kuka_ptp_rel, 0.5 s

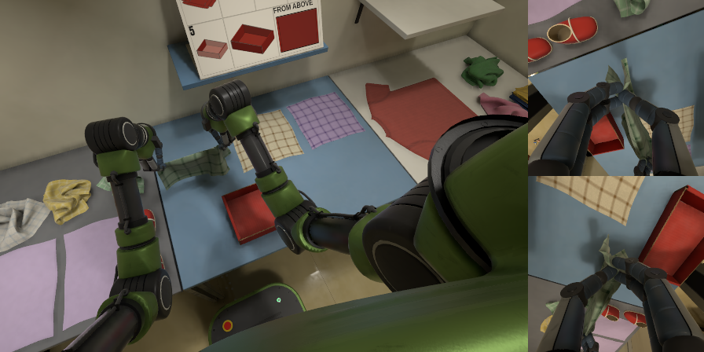R joints -10 20 107 10 -88 168, 598 -109 204, 0 0 -100, -90 -43 0, 0, tips 0 -7 145, 12 3 146, -12 3 146. L joints -12 20 107 8 -87 169, 595 93 204, 0 0 -100, 90 -44 0, 0, tips 0 12 143, 12 1 144, -12 3 145. Torso joints 653. Base. Camera 96 -27 842, 46 -21 -86, -41 -91 0

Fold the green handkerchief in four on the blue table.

R: PTP_REL {A1 0.37, A2 -0.14, A3 0.19, A4 0.34, A5 -0.03, A6 -0.20}
L: PTP_REL {A1 -0.34, A2 0.04, A3 0.05, A4 -0.34, A5 -0.08, A6 0.20}
SET_base({forward -3.9, left -31.8, turn_left 0.00})
